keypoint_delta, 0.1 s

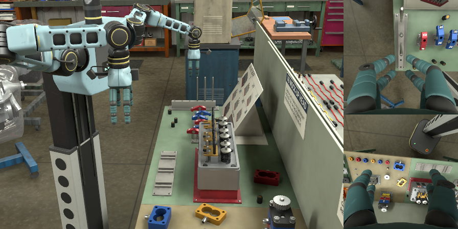R -153 432 1037, 0 100 0, -3 0 100, 112, tips 19 -66 131, 19 66 131, -19 66 131, -19 -66 131. L 105 623 2001, 0 100 0, -7 0 -100, 20, tips 19 18 131, 19 -19 132, -19 -18 131, -19 18 132. Base. Camera 831, -1 40 92, 100 2 0

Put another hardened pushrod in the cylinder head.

R500500500t500500500i500500500m500500500r500500500 L499522500500500504500500495t500501500i500500500m500500500r500500500 B500500500
